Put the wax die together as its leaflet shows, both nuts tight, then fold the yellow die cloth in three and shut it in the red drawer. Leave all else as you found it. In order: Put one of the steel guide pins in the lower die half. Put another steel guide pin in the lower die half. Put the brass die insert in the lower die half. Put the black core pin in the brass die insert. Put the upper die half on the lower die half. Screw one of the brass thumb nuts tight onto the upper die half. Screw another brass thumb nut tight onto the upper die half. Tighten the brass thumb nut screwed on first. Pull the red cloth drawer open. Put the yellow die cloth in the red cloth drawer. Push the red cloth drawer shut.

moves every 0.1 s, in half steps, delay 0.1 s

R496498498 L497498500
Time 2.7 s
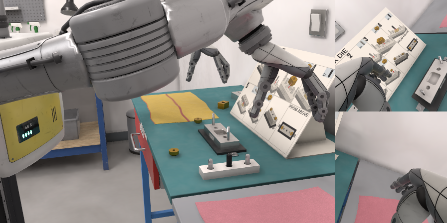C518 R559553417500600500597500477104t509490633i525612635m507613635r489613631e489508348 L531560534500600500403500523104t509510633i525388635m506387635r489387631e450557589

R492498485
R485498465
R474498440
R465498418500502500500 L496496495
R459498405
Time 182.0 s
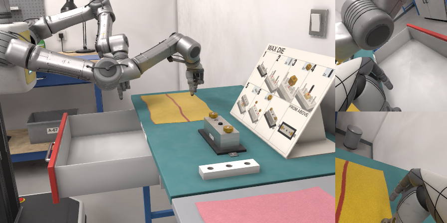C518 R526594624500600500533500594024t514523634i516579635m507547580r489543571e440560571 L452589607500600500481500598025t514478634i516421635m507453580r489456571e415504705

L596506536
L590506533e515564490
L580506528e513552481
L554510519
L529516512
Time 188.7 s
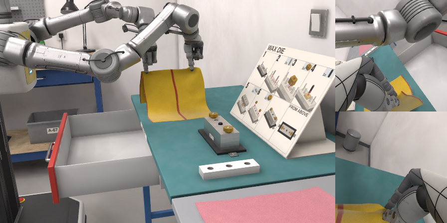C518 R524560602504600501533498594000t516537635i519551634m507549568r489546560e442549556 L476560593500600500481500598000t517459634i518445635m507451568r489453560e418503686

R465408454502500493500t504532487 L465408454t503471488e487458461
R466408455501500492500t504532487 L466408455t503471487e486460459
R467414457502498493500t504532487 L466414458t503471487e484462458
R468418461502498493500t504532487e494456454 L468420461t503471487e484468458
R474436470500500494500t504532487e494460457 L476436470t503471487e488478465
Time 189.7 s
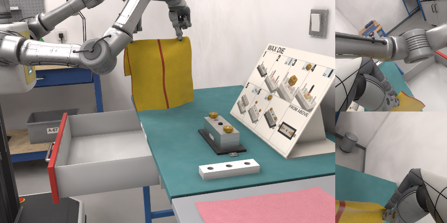C518 R513529586513599502533494594000t516537635i519551634m507549568r489546560e440538539 L466529577500600500481500598000t517459634i518445635m507451568r489453560e411486672

Rt504532487 Lt503471487
R496496501t504532487 Lt503471487
Rt504532487 Lt503471487
Rt504532487 Lt503471487
Rt504532487 Lt503471487
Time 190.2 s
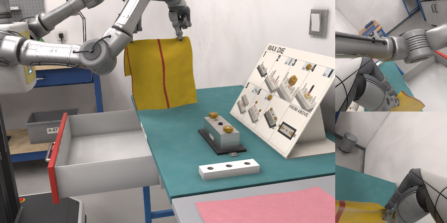C518 R513529586514599503533493594000t516537635i519551634m507549568r489546560e440538539 L466529577500600500481500598000t517459634i518445635m507451568r489453560e411485672

R497498503t504532487 Lt503471487
Rt504532487 Lt503471487
Rt504532487 Lt503471487
Rt504532487 Lt503471487
Rt504532487 Lt503471487
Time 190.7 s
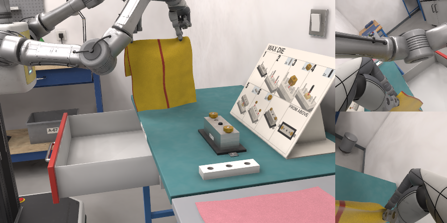C518 R513529586514599503532493594000t516537635i519551634m507549568r489546560e440538539 L466529577500600500481500598000t517459634i518445635m507451568r489453560e411485672

Rt504532487 Lt503471487
Rt504532487 Lt503471487
Rt504532487 Lt503471487
Rt504532487 Lt503471487
Rt504532487 Lt503471487
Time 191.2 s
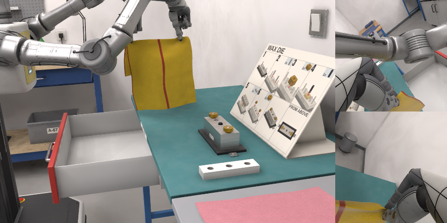C518 R513529586514599503532493594000t516537635i519551634m507549568r489546560e440538539 L466529577500600500481500598000t517459634i518445635m507451568r489453560e411485672

Rt504532487 Lt503471487
Rt504532487 Lt503471487
Rt504532487 Lt503471487
Rt504532487 Lt503471487
Rt504532487 Lt503471487
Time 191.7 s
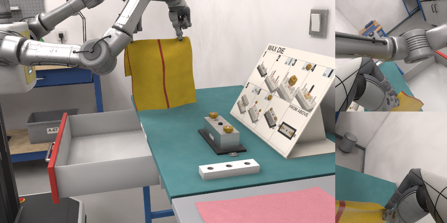C518 R513529586514599503532493594000t516537635i519551634m507549568r489546560e440538539 L466529577500600500481500598000t517459634i518445635m507451568r489453560e411485672

Rt504532487 Lt503471487
Rt504532487 Lt503471487
Rt504532487 Lt503471487
Rt504532487 Lt503471487
Rt504532487 Lt503471487
Rt504532487 Lt503471487
Rt504532487 Lt503471487
Rt504532487 Lt503471487 B494499500
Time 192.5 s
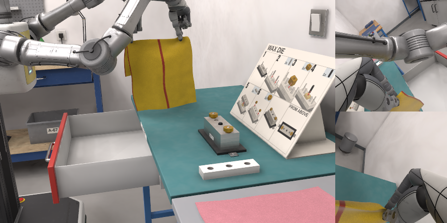C518 R513529586514599503532493594000t516537635i519551634m507549568r489546560e440538539 L466529577500600500481500598000t517459634i518445635m507451568r489453560e411485672

Rt504532487 Lt503471487 B483498500
Rt504532487 Lt503471487 B469496501
Rt504532487 Lt503471487 B457495501
Rt504532487 Lt503471487 B447493501
Rt504532487 Lt503471487 B441492500
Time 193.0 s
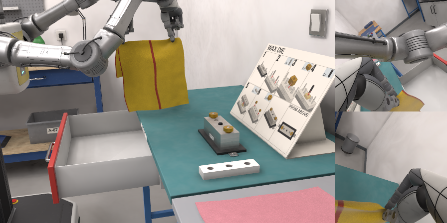C518 R499529582514599503532493594000t516537635i519551634m507549568r489546560e423538533 L452529572500600500481500598000t517459634i518445635m507451568r489453560e394485667

Rt504532487 Lt503471487 B437492500
Rt504532487 Lt503471487 B436492501
Rt504532487 Lt503471487 B438492501
Rt504532487 Lt503471487 B444493501
Rt504532487 Lt503471487 B452494500
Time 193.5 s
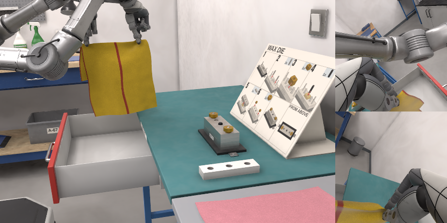C518 R468529571514599503532493594000t516537635i519551634m507549568r489546560e393538524 L421529562500600500481500598000t517459634i518445635m507451568r489453560e364486657

Rt504532487 Lt503471487 B464495500
Rt504532487 Lt503471487 B477497500
Rt504532487 Lt503471487 B490499500
Rt504532487 Lt503471487
Rt504532487 Lt503471487
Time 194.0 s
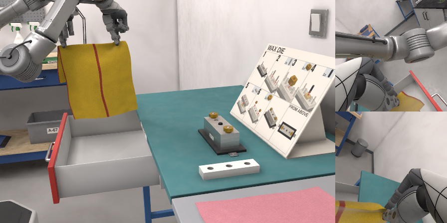C518 R455529567514599503532493594000t516537635i519551634m507549568r489546560e383538520 L408529558500600500481500598000t517459634i518445635m507451568r489453560e354486653

R496496501t504532487 Lt503471487
Rt504532487 Lt503471487
Rt504532487 Lt503471487
Rt504532487 Lt503471487
Rt504532487 Lt503471487
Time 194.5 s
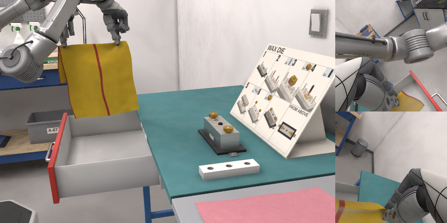C518 R455529567514599503532493594000t516537635i519551634m507549568r489546560e383538520 L408529558500600500481500598000t517459634i518445635m507451568r489453560e353485653

Rt504532487 Lt503471487
Rt504532487 Lt503471487
Rt504532487 Lt503471487
Rt504532487 Lt503471487
Rt504532487 L497498503t503471487
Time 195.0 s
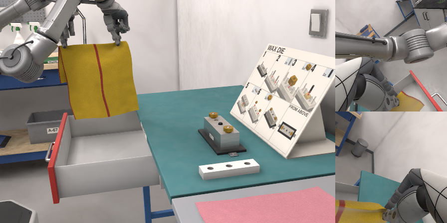C518 R456529567514599503532493594000t516537635i519551634m507549568r489546560e383538520 L408529558500600500481500598000t517459634i518445635m507451568r489453560e354485653

Rt504532487 Lt503471487
Rt504532487 Lt503471487
R497504500t504532487 L496504498t503471487
R498520491t504532487 L498520491t503471487
R500540479t504532487 L500542482t503471487
